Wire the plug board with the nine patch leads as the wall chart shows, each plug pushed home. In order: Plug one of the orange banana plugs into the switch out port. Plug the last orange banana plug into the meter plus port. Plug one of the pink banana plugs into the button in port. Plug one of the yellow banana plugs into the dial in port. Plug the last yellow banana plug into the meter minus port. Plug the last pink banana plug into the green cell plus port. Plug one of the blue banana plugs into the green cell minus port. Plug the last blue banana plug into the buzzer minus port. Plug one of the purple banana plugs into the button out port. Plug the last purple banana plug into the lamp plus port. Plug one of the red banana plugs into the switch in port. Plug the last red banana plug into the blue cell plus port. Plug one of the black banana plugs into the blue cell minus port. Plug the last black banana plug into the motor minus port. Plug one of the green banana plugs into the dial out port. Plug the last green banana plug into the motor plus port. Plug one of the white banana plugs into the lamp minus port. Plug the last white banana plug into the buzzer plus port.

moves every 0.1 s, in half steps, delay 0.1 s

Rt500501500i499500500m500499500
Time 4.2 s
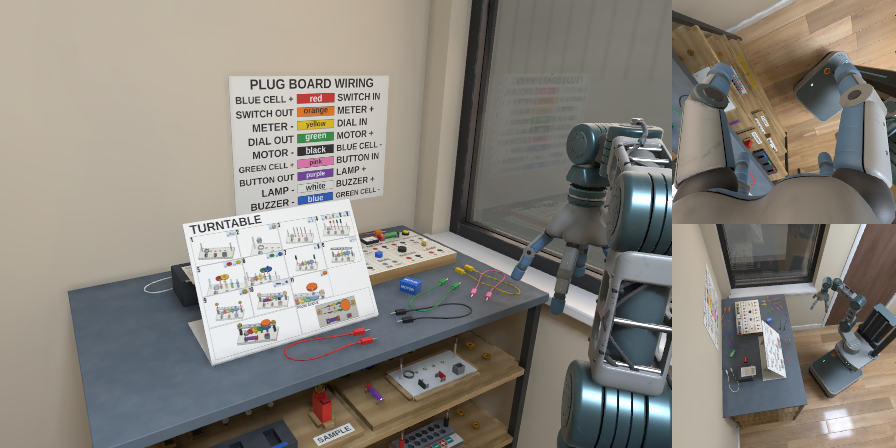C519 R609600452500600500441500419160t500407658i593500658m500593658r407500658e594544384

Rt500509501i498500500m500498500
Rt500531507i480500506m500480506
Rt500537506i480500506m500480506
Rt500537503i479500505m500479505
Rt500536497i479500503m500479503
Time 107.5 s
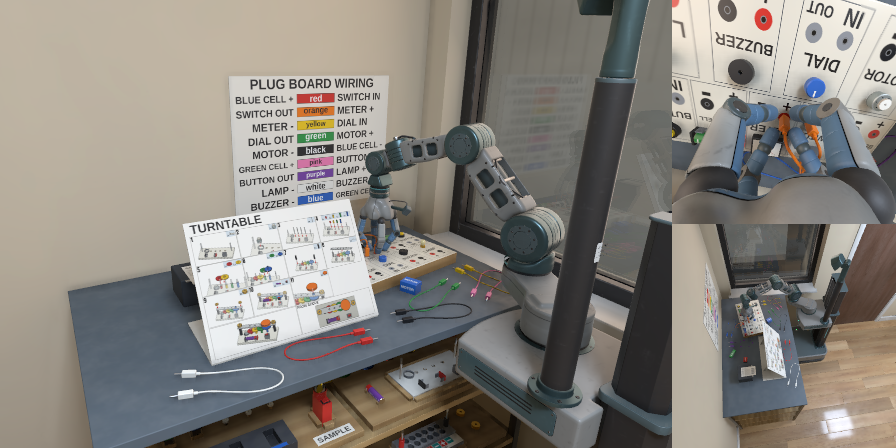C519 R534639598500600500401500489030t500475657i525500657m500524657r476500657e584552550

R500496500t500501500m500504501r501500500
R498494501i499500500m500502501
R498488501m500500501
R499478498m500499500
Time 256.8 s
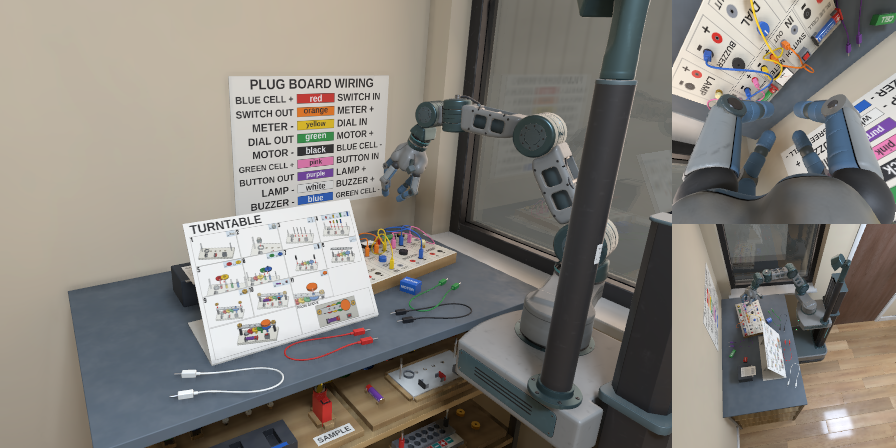C519 R543596602467588534454453576042t500469657i530500658m500531658r469500658e618543532

R392520520472580559500
R395524516469578560500
R394524513465574562500
R393528511463572562500
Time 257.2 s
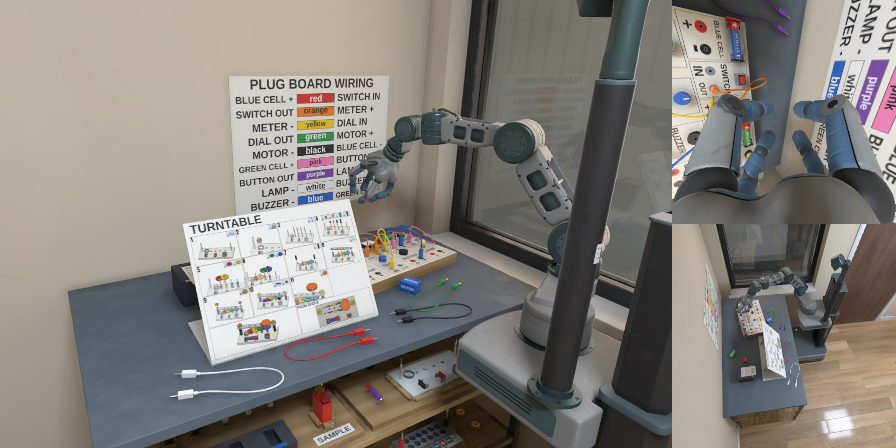C519 R520600606454579540522466592042t500469657i530500658m500531658r469500658e609547536

R391538511460568561500
R389552506460560555500
R390566501463550545500
R393578498467542537500
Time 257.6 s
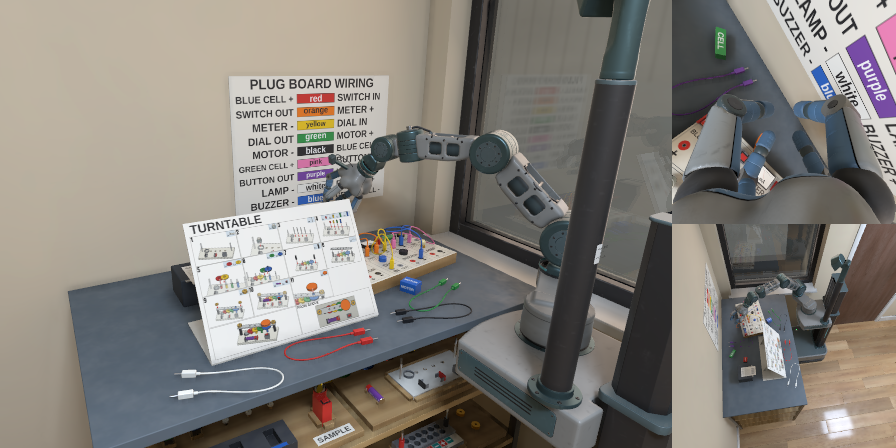C519 R497609608443571543567510573042t500469657i530500658m500531658r469500658e596555540

R396586495470536534500
R400588494472534534500
R408584493473532531500e431572508
R419578493475528530500
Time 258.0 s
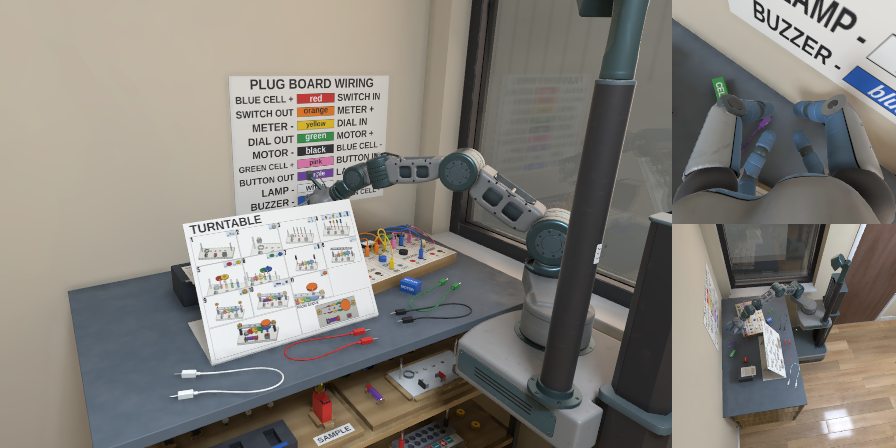C519 R476626607438566543578541548042t500469657i530500658m500531658r469500658e579567544

R446564496484520521500
R474548499493510511500
R493528498
R500510500499500503500
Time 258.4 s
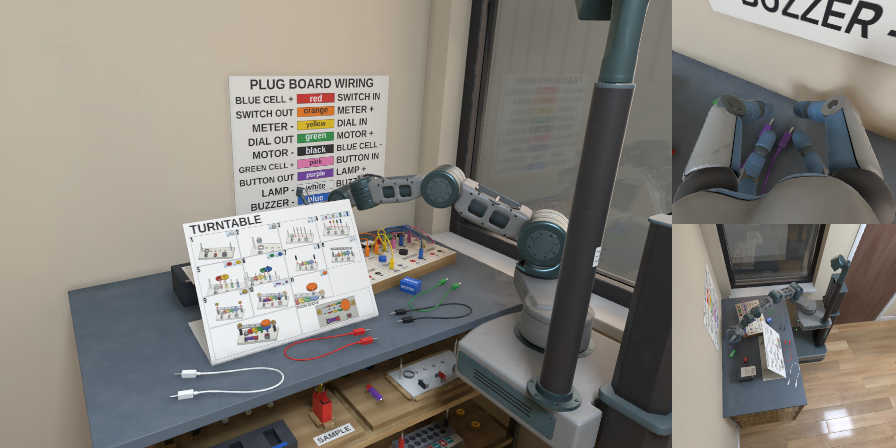C519 R466639606436563544577555534042t500469657i530500658m500531658r469500658e569578545

hold
R500500500
R500504500
R501518497
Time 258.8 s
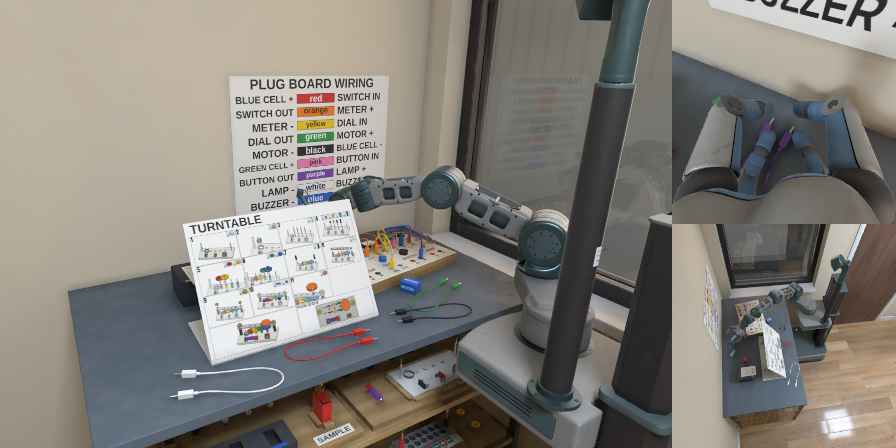C519 R466639606435563543576555534042t500469657i530500658m500531658r469500658e569578545

R504534494
R504538494
R501532497
R500518500
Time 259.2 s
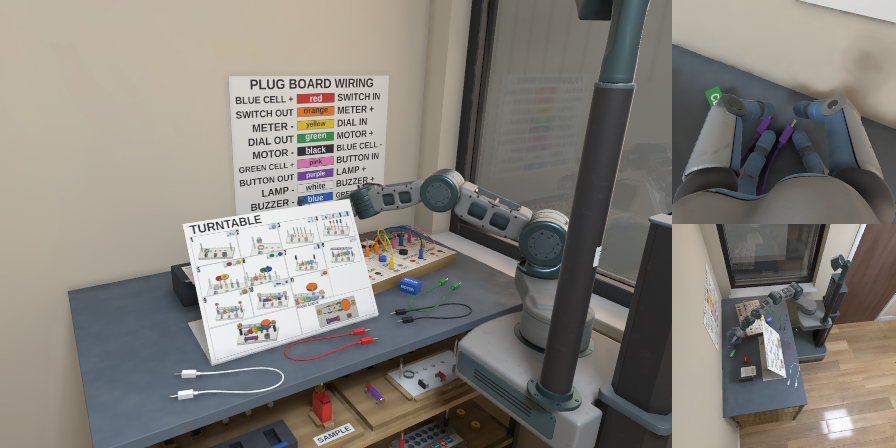C519 R467645606435563543576555534042t500469657i530500658m500531658r469500658e569580545

hold
hold
R502504499t500505500i494500500m500496500r505500500
R502506499
R502506499t500505500m500496500
